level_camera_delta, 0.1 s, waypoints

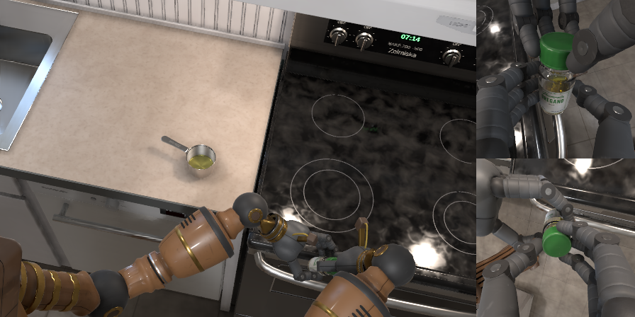R 288 1137 454, -23 91 34, 97 20 12, 32, tips 0 -24 144, 23 10 146, 0 26 145, -23 10 146. L 271 1189 476, 76 59 -28, -47 19 -86, 35, tips 0 27 144, 23 -24 147, 0 -26 146, -23 -26 146. Camera 1306, 6 84 54, 100 -7 0

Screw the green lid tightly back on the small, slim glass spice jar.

R499502503483567525485t500527489i500486494m500480494r500490496 L500499500499500499485t500471488i500515496m500517494r500519493
